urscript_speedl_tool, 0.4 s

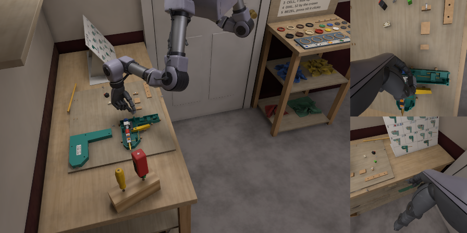R -12 796 1463, 11 82 -56, -83 39 41, 96, tips 15 -12 123, 26 105 124, 5 106 125, -16 106 122, -40 102 103. L -243 890 1013, 57 65 -50, 55 -75 -35, 14, tips 15 -26 124, 22 -65 125, 5 -45 63, -12 -42 56, -28 -39 51. Base. Camera 1846, -2 68 73, 100 4 0

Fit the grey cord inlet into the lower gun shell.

speedl(in_tool([0.000, 0.000, 0.000, 0.00, 0.00, 0.00]), a=5) # right
rq_move(0) # right
set_thumb([0.000, 0.000, 0.000]) # right
set_index([0.000, 0.000, 0.000]) # right
set_middle([0.000, 0.000, 0.000]) # right
set_ring([0.000, 0.000, 0.000]) # right
set_little([0.000, 0.000, 0.000]) # right
speedl(in_tool([0.084, 0.048, 0.057, 0.29, 0.37, -1.09]), a=5) # left
rq_move(254) # left
set_thumb([0.000, 0.000, 0.000]) # left
set_index([0.000, 0.000, 0.000]) # left
set_middle([0.000, 0.000, 0.000]) # left
set_ring([0.000, 0.000, 0.000]) # left
set_little([0.000, 0.000, 0.000]) # left
set_base([0.000, 0.000, 0.000])
